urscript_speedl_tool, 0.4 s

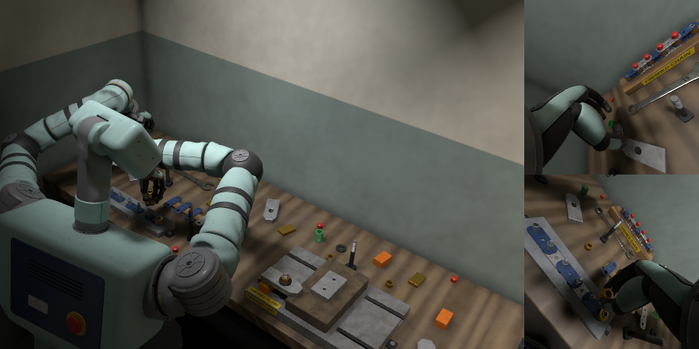R -261 866 1181, -7 99 -15, 49 17 85, 13, tips 13 26 104, 17 53 105, 3 51 105. L -317 814 1418, -1 100 0, -39 0 -92, 16, tips 14 -20 91, 14 -59 92, 5 -37 63. Base. Camera 942, 2 55 84, 100 -4 0

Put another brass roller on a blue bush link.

speedl(in_tool([0.011, -0.001, 0.046, 0.01, 0.01, -0.05]), a=5) # right
rq_move(255) # right
set_thumb([-0.001, -0.007, 0.002]) # right
set_index([0.001, 0.005, 0.001]) # right
set_middle([-0.001, 0.004, 0.003]) # right
speedl(in_tool([0.000, -0.001, 0.000, 0.00, 0.00, 0.00]), a=5) # left
rq_move(205) # left
set_thumb([0.000, 0.000, 0.000]) # left
set_index([0.000, 0.000, 0.000]) # left
set_middle([0.000, 0.000, 0.000]) # left
set_base([0.000, 0.000, 0.000])
